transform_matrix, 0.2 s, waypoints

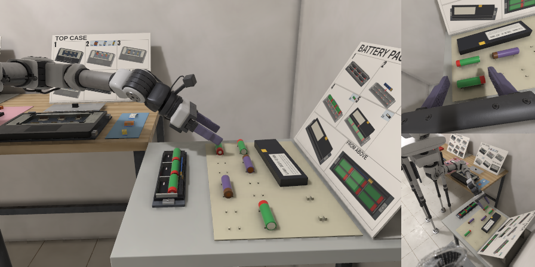R 739 220 48, 82 5 -58, 7 -100 0, 78. Camera 739 -548 340, -5 93 -35, 100 4 -2
matrix: 0.574 0.067 0.816 0.739 0.041 -0.998 0.053 0.220 0.818 0.003 -0.575 0.048; gripper: 0.078

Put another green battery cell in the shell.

matrix: 0.580 0.069 0.812 0.742 0.038 -0.998 0.057 0.220 0.814 -0.002 -0.581 0.030; gripper: 0.059
